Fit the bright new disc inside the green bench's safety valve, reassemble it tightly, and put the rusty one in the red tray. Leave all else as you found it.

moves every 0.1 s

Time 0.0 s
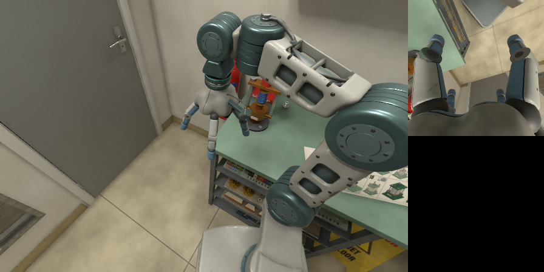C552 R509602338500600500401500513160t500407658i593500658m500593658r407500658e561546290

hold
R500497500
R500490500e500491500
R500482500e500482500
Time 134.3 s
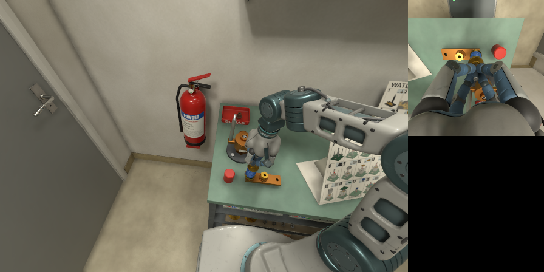C552 R549644337500600500440500580006t500487657i513500658m500512658r488500658e578548278

Rt500523487i469500477m500468477r531500477
Rt500524485i466500474m500465473r534500474
R500498500
R500493500i467500475
R500487500
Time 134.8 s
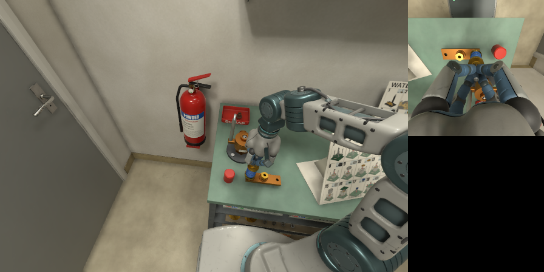C552 R549644337500600500440500580003t500489657i512500657m500511657r489500657e578548278

R500480502
R499474507
R498469520
R497467532
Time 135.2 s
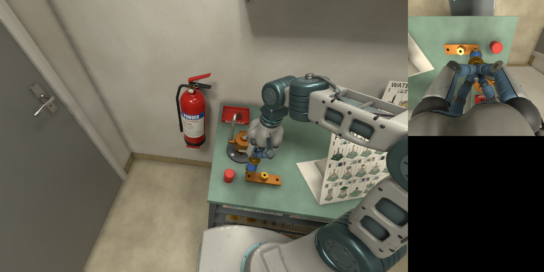C552 R548633341500600500440500580003t500489656i512500657m500511657r489500657e578548278

R496467541
R496468545
R496471546
R497474544
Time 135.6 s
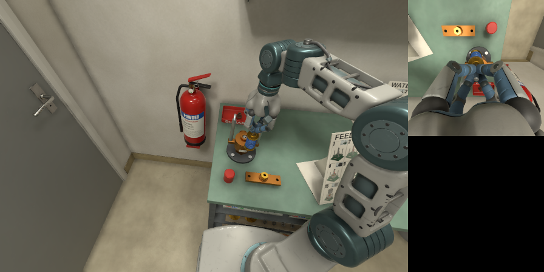C552 R547620359500600500440500580003t500489657i512500657m500511657r489500657e574550292

R497480536
R497485528e491509525
R498492518e494509518
R499499511
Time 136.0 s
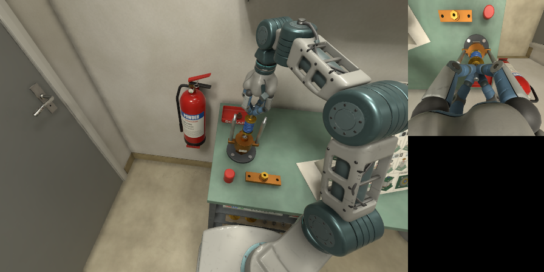C552 R546614372500600499440500580003t500489657i512500657m500511657r489500657e570554304

R500503506
R500505502
R500505500t500522486i467500474m500466474
R500503499
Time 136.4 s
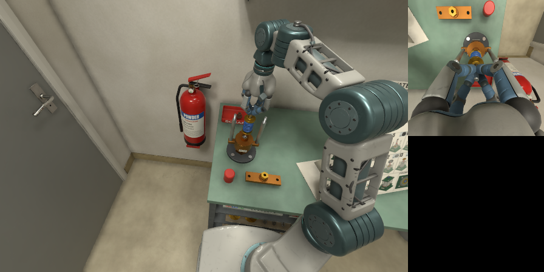C552 R546616373500600500440500580003t500489657i512500657m500511657r489500657e569554305

hold
hold
hold
R499503500
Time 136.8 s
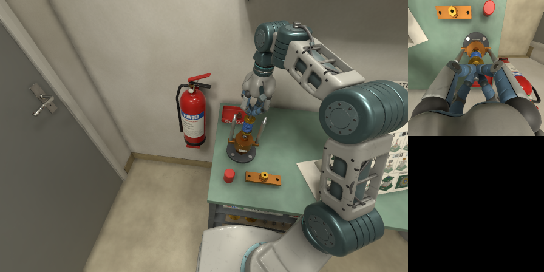C552 R546617373500600500440500580003t500489657i512500657m500511657r489500657e569554305

R499508500
R500510500
R500508499
hold
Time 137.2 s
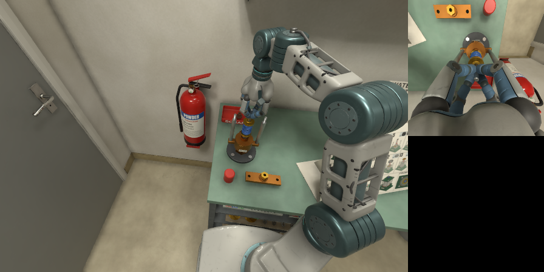C552 R545621373500600500440500580003t500489657i512500657m500511657r489500657e569555305

hold
R500498500
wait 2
R501500500
R501501499i466499473r533499474
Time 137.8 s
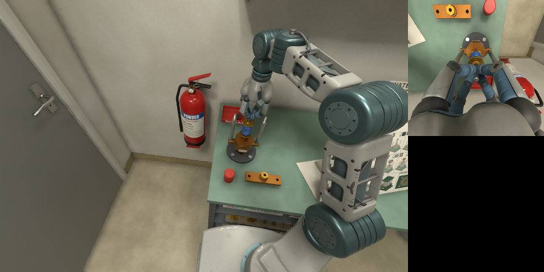C552 R545622373500600500440500580003t500489657i512500657m500511657r489500657e569555305

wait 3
R500500500t500517490i473499481m500473482r526499482
Rt500506497i490500495m500490495r509500495
Rt500499500i501500500m500501500r499500500
Rt500497500i503500500m500503500r497500500
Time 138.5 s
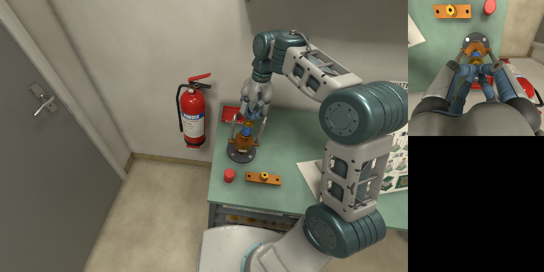C552 R545622373500600500440500580007t500487657i514500657m500513658r487500658e570555305

Rt500495500i505500500m500505500r495500500
Rt500489500i511500499m500512499r489500499
Ri509500500m500510500r490500500
Rt500495500i505500500m500506500r494500500
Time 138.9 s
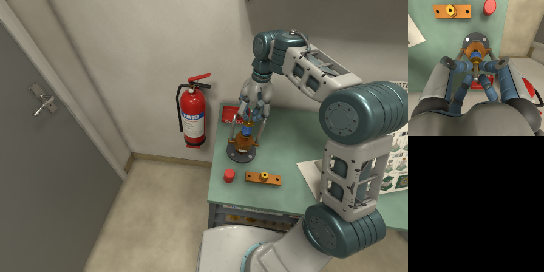C552 R545622373500600500440500580027t500477657i523500657m500523657r478500657e570555305

R501498500
R501493500
R500486500t500492500i508500500m500508500r492500500
R499478499t500480500i520500500m500520500r480500500
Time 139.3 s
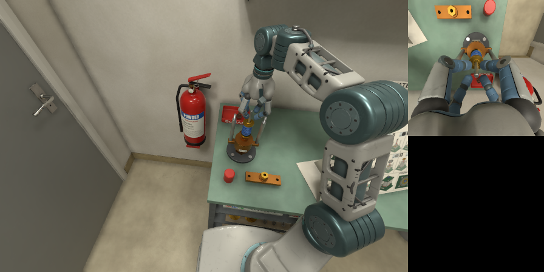C552 R546618373500600500440500580037t500472657i527500657m500528658r473500657e570554305

R499473497t500473500i527500500m500527500r473500500
R501476490i521500500
R501485482t500490500r488500500
R502500469
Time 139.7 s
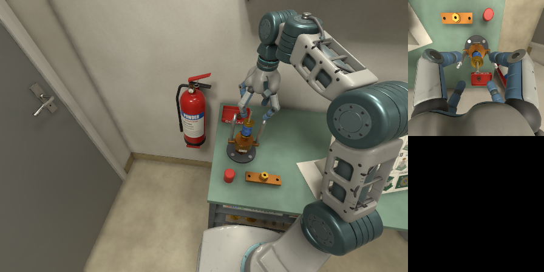C552 R546610367500600500440500580084t500448657i551500657m500551658r449500657e570552301

R505516461
R509531462
R512541468
R515547475
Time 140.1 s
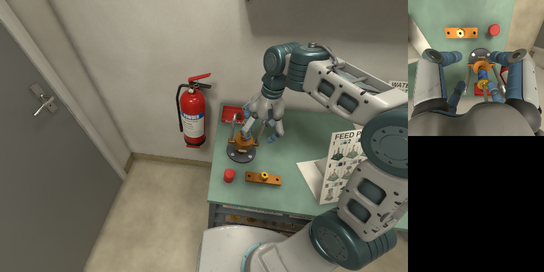C552 R550624352500600500440500580085t500448657i552500657m500552658r449500658e576549287

R518548478
R519548478
R518548477
R517548475
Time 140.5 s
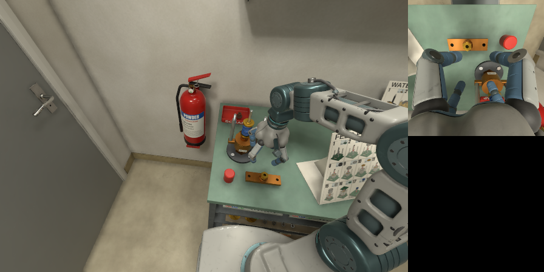C552 R558646343500600500440500580085t500448657i552500657m500552658r448500658e579549282

R516546475
R513540479
R509531485
R505517493
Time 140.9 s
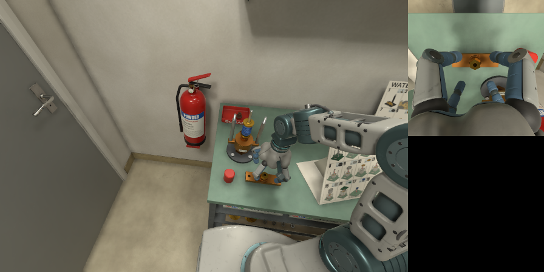C552 R563661335500600500440500580085t500448657i552500657m500552658r448500658e580550281

hold
hold
hold
hold
R500513500
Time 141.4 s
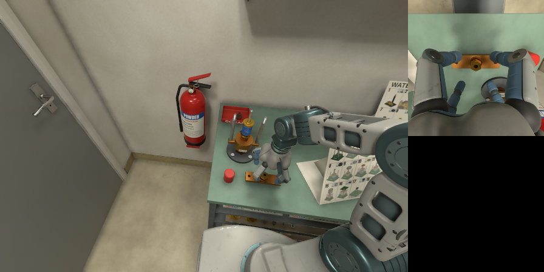C552 R563662335500600500440500580085t500448657i552500657m500552658r448500658e579550282

R500525500t500505500i495500500m500495500r505500500
R500529500
R500526500t500505500i495500500m500495500r505500500
R500520500t500505500i495500500m500495500r505500500
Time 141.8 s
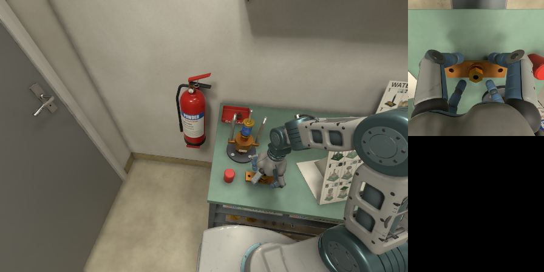C552 R563674335500600500440500580075t500453657i547500657m500547658r453500658e577553290

R500514500t500505500i495500500m500495500r505500500
Rt500505500i495500500m500495500r505500500
R500502499t500505500i495500500m500495500r505500500
Rt500505500i495500500m500494500r505500500
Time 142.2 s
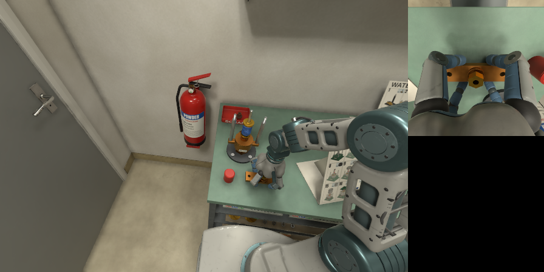C552 R563677335500600500440500580064t500459657i542500657m500542658r458500658e576555292

Rt500501500i499500500m500499500r501500500
Rt500507498i489500497m500488496r513500496
Rt500515495i477500492m500476491r524500491
Rt500520492i469500487m500468487r532500487
Rm500470488
R500498500i471500488
R499493500t500518494
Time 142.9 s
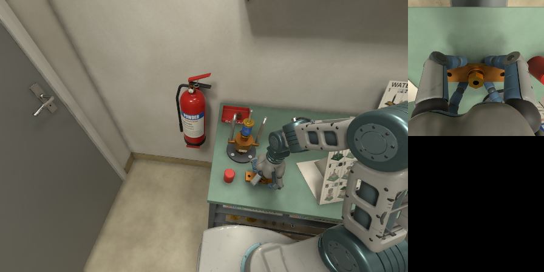C552 R563677334500600500440500580058t500462656i539500657m500539657r461500657e576555292

R499488501
R498482502
R498475504
R495466508
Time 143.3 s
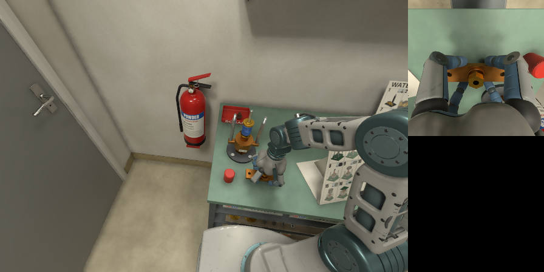C552 R562670335500600500440500580058t500462656i539500657m500539657r461500657e577552288

R491458512
R489452515
R489449516
R489448516
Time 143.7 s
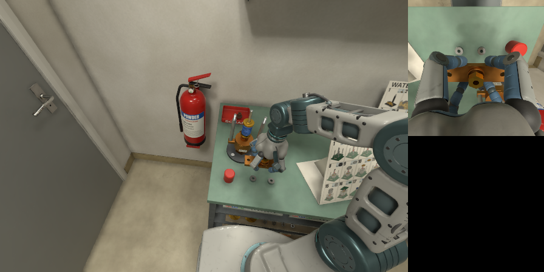C552 R558651341500600500440500580058t500462656i539500657m500539657r461500657e579549282

R488449517
R487450518
R487450520
R487451521
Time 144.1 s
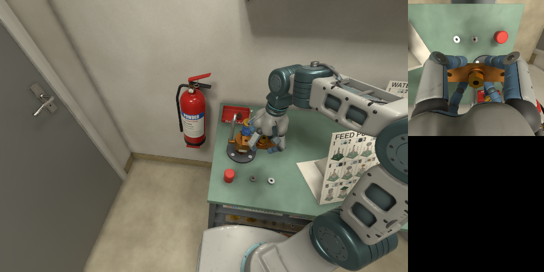C552 R553630349500600500440500580058t500462656i539500657m500539657r461500657e578548283

R487453523
R486457528
R487462532
R489473533e489509533
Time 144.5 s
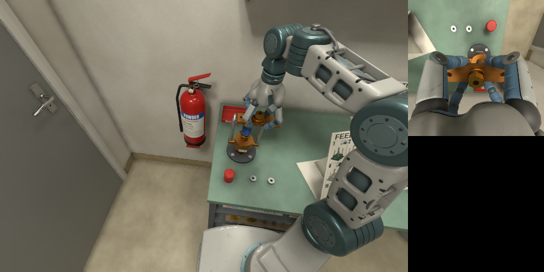C552 R547612360500600500440500580058t500462656i539500657m500539657r461500657e573549293

R493483530e491511532
R497491525
R498495519
R499499513e493499509
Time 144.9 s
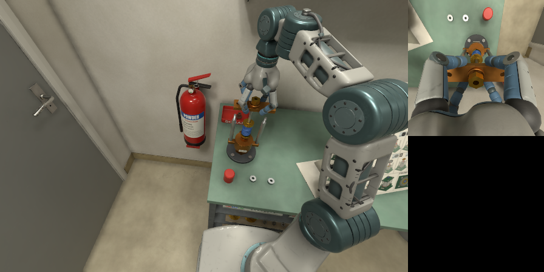C552 R545608370500600499440501580058t500462656i539500657m500539657r461500657e569553304

R500501507e493496504
R500502503e496497501
R500502500
hold
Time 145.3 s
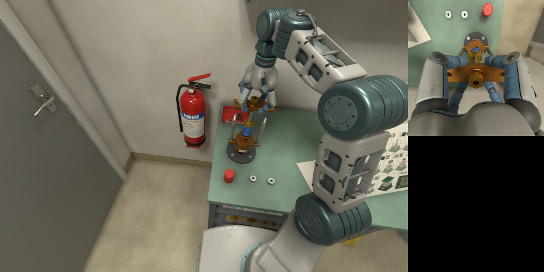C552 R545610373500600500440500580058t500462656i539500657m500539657r461500657e568552305

hold
hold
R500503499
R500507499500501500500
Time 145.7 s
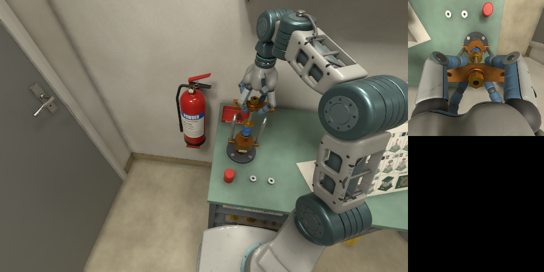C552 R545611373500600500440500580058t500462656i539500657m500539657r461500657e568552305

R500508499
R500506500
R500503499
hold
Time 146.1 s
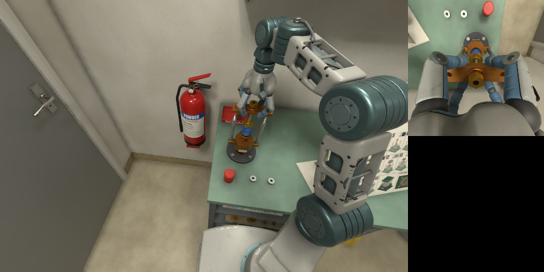C552 R545615373500600500441500581058t500462656i539500657m500539657r461500657e568552305

hold
hold
R501503499
R501510498
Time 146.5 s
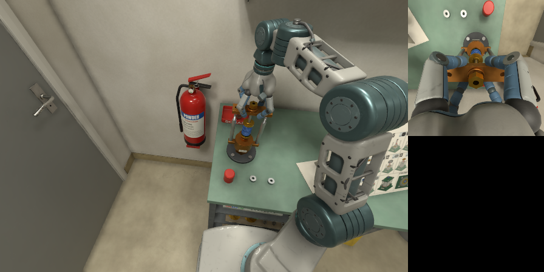C552 R546616373500600500441500581058t500462656i539500657m500539657r461500657e568552305

R500513498
R500511499
R500508500
R500505500
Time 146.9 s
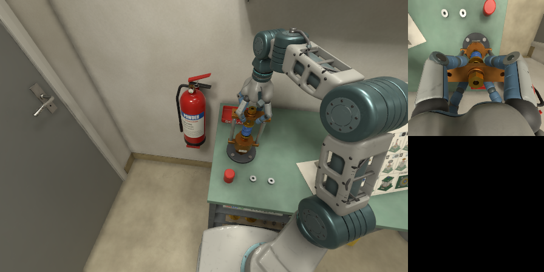C552 R545622373500600500441500581058t500462656i539500657m500539657r461500657e568552305

R500502500
hold
hold
hold
R500504499
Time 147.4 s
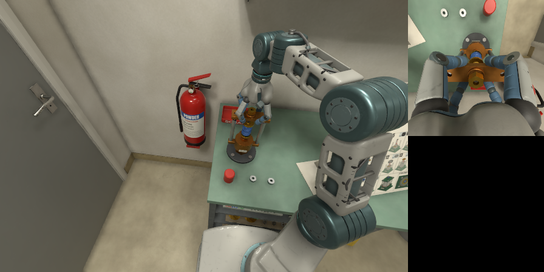C552 R545623373500600500441500580058t500462656i539500657m500539657r461500657e569552305

R500510499
R500510500
R500506500
hold
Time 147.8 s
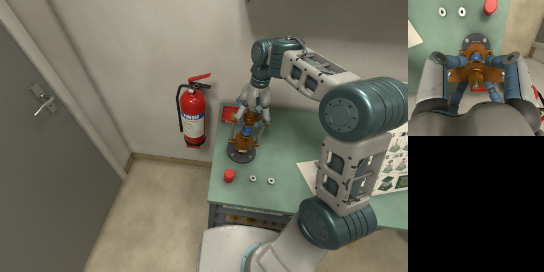C552 R545627373500600500441500581058t500462656i539500657m500539657r461500657e569553305

hold
R500501500t500513496i478500492m499478492r523500492
Rt500505499i492500498m500492498r508500498
R500500500t500499500i501500500m500501500r499500500
Rt500497500i503500500m500503500r497500500
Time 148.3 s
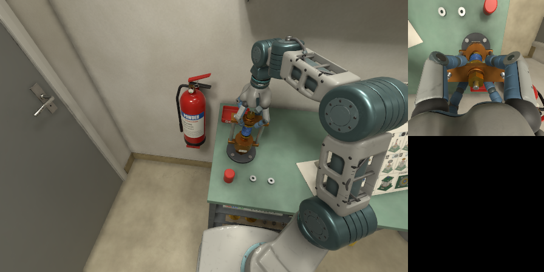C552 R545627373500600500441500581062t500460657i540500657m500541657r459500657e569553305

Rt500495500i505500500m500505500r495500500
Rt500492500i508500500m500508500r492500500
Rt500492500i508500500m500507500r493500500
Rt500496500i504500500m500504500r496500500
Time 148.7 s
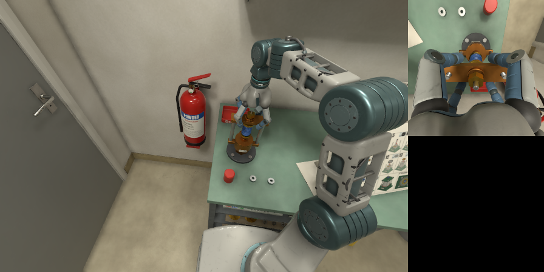C552 R545627373500600500441500581076t500452657i547500657m500547657r452500657e568553305

R500498499r499500500
R500493499
R500487499
R500480498
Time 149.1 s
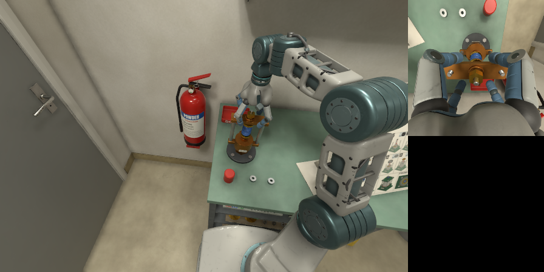C552 R545623373500600500441500581078t500451657i549500657m500549657r451500657e569552305

R499476493t500507500i492500500m500492500r508500500
R497477482t500511500i489500500m500489500r512500500
R495482472t500511500i489500500m500488500r512500500
R495495466t500511500i489500500m500489500r511500500
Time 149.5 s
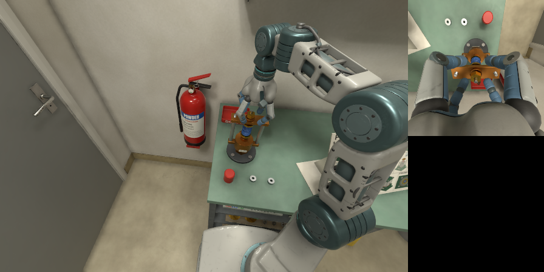C552 R544615364500600501441500581056t500463657i538500657m500537657r463500657e570550298

R497510466t500502500i495500499m500495499r505500499
R501526469i500500501m500499500r501500500
R505538471t500502500i496500499m500495499r505500499
R508544474t500512497i484500495m500484495r516500495
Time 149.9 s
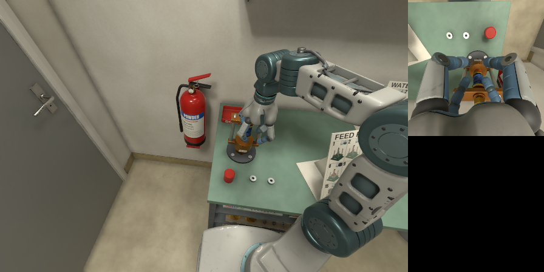C552 R545628351500600500441500581047t500466657i533500657m500532656r469500657e574548287

R510546477t500503501i497500501m500498501r502500501
R511547479t500502499i495500499m500496499r504500499
R512548480500499500500t500497502i506500503m500507503r493500503
R512548480
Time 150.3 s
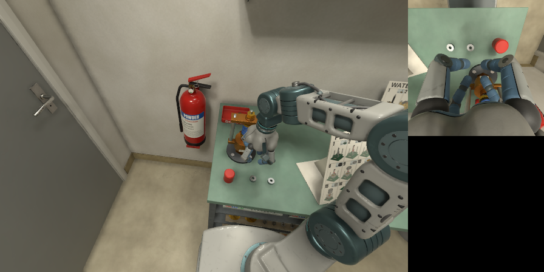C552 R550649342500600500440500580040t500469657i528500657m500529657r472500657e576548285

R512546482
R510540486i502500500
R507530491r499500500e498506508
R503515496e499504504
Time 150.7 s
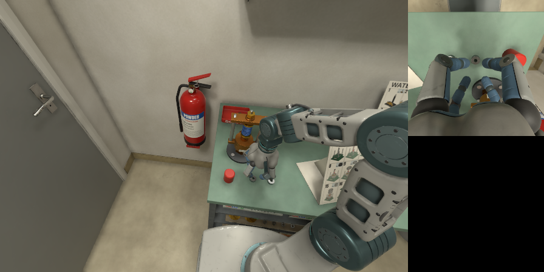C552 R553664336500600500440500580044t500469658i531500657m500532658r469500658e575549288

Re500501501
hold
R500500500
hold
hold
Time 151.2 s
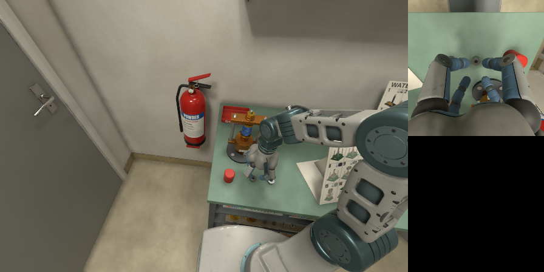C552 R553664336500600500440500580044t500469658i531500657m500532658r468500658e575550288

R500512500
R500525500t500506500i496500500m500494500r505500500
R500529500
R500526500t500506500i496500500m500494500r505500500
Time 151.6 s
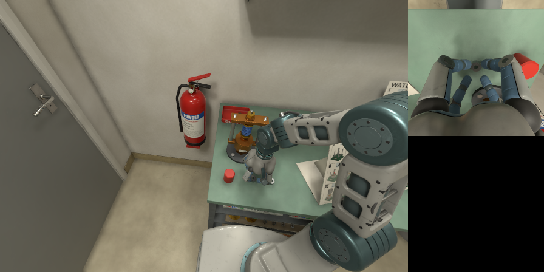C552 R553673336500600500440500580036t500473658i529500657m500528658r472500658e572552294

R500520499t500506500i496500500m500494500r505500500
R500514500t500506500i496500500m500494500r505500500
R500507500t500506500i496500500m500494500r505500500
Rt500506500i496500500m500494500r505500500
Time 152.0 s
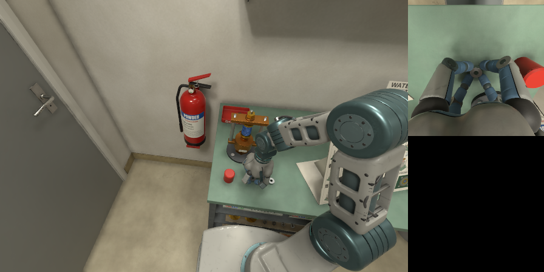C552 R553679336500600500440500580023t500480658i524500657m500522658r478500658e570554299

Rt500500499i496500501m500499500r505500500
Ri496500500r501500500
Rt500500499i495500500m500500499
Rt500506498i495500497m500493497r507500497
Rt500512496i488500494m500484493r515500493
Rt500515493i481500489m500477488r523500488
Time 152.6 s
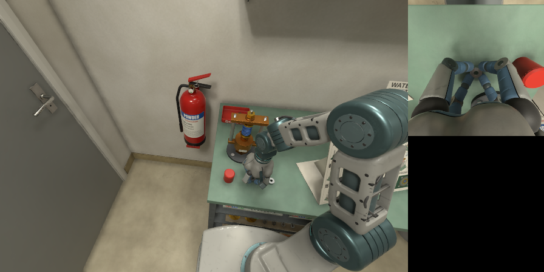C552 R553679336500600500440500580021t500480658i520500657m500521658r480500658e570554299

R500500499t500515493i480500489m500476488r523500488
R500495499m500477488r522500488
R500489500499498500500
R500480501500491500500
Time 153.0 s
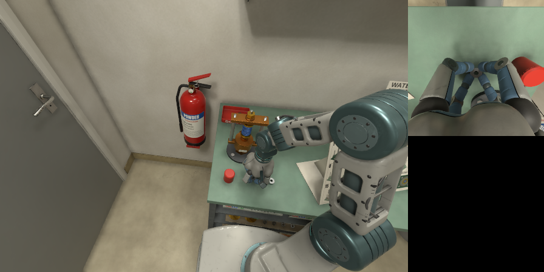C552 R553677336500600500439500579020t500481657i520500657m500520658r480500657e571553297

R498472502500481500500
R493464505500467500500
R488458511500456500500
R482457515500450500500
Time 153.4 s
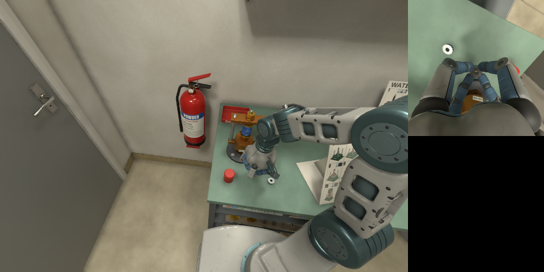C552 R551662338500600500411500545020t500481657i520500657m500520658r480500657e574549289

R479460517499447500500
R479461517500446499500
R481461515500446499500
R484460513500447500500
